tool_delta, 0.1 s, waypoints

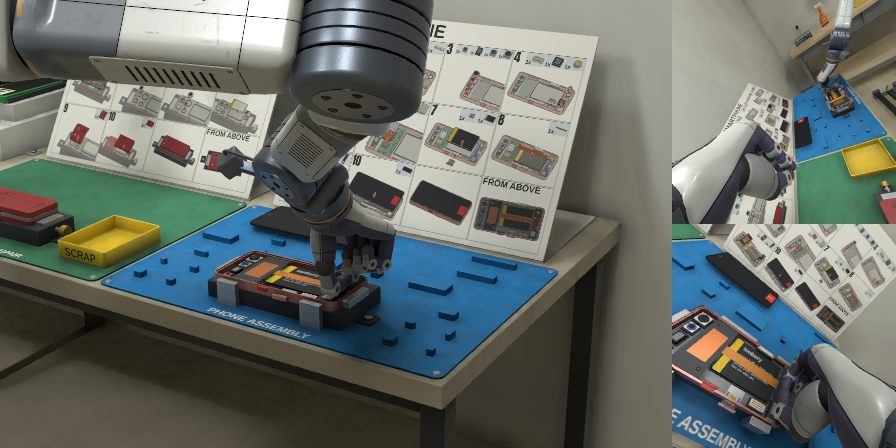R 2 535 1167, 1 100 1, 54 -1 84, 0, tips 17 39 105, 20 51 106, 7 44 68, -10 42 60, -22 40 55. L -343 295 1519, 17 98 -11, -94 20 29, 0, tips 14 -39 123, 22 -48 125, 4 -49 124, -12 -51 122, -28 -53 110. Base. Camera 561, 0 36 93, 100 1 0

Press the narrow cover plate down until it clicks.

R500500511501500501500t501503499i501497499m500500498r500500498l501501498 L499499501t500497499i501498500m500500500r500500500l500500500 B500500500
